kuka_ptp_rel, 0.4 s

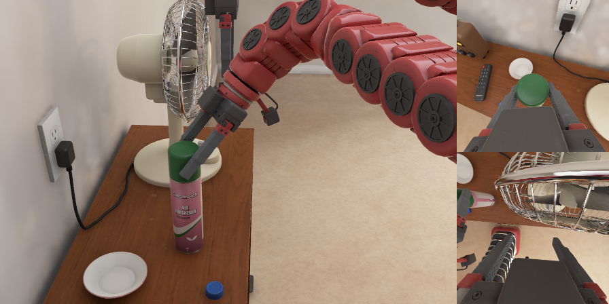R joints 75 36 -32 5 18 -40 -4, 599 -391 1236, 0 0 -100, 0 -100 0, 80. L joints -5 31 -30 0 -39 -30 88, 662 -175 1139, 60 26 -76, 40 -91 0, 55. Torso joints 847. Camera 537 526 1590, 6 -85 -52, -100 -6 0

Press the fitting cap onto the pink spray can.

R: PTP_REL {A1 0.94, A2 -0.12, A3 -0.54, A4 0.33, A5 -0.10, A6 -0.23, A7 0.40}
L: PTP_REL {A1 1.17, A2 0.13, A3 -0.87, A4 0.25, A5 0.26, A6 -0.40, A7 -0.21}
L: GRIP(44.6)
